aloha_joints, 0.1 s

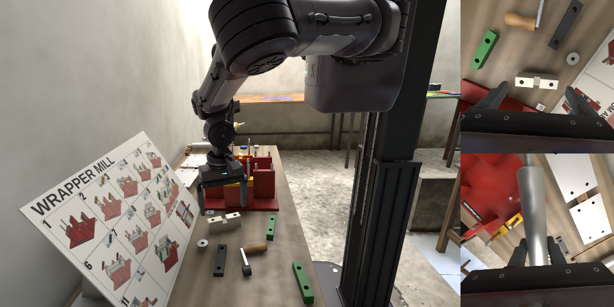R joints 112 47 -118 120 -73 6 101, 409 -191 192, 0 0 -100, 86 -51 1, 35. L joints 91 44 -117 114 -66 -11 91, 387 177 76, 0 1 -100, 92 39 0, 105. Torso joints 747. Base. Camera 306 763 440, 9 -94 -34, -100 -8 -4
[1.580, 0.772, -2.040, 1.995, -1.145, -0.186, 1.586, 0.96, 1.948, 0.826, -2.057, 2.098, -1.269, 0.108, 1.759, 0.32, 0.747, 0.000, 0.000, 0.000]

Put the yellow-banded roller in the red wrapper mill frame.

[1.573, 0.770, -2.044, 1.990, -1.137, -0.192, 1.578, 0.96, 1.977, 0.753, -2.042, 2.137, -1.259, 0.141, 1.765, 0.21, 0.748, 0.000, 0.000, 0.000]
